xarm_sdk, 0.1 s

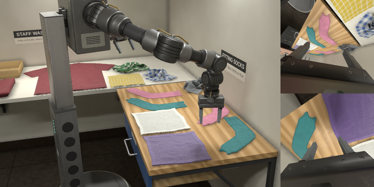R 458 -583 919, 0 0 -100, -91 42 1, 70. L 403 321 1065, 19 -54 -82, 94 34 0, 110. Base. Camera -364 -1725 1608, 36 86 -37, 92 -40 -3
right.set_servo_cartesian([458.2, -583.3, 919.1, 179.7, 0.1, -114.8])
right.set_gripper_position(542)
left.set_servo_cartesian([403.3, 320.7, 1065.4, -179.8, 35.1, 110.0])
left.set_gripper_position(850)
base.move(0.0, 0.0, 0.0)

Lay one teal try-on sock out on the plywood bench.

right.set_servo_cartesian([467.0, -599.7, 921.9, 180.2, 0.2, -105.8])
right.set_gripper_position(511)
left.set_servo_cartesian([403.4, 320.7, 1065.4, -179.8, 35.1, 110.0])
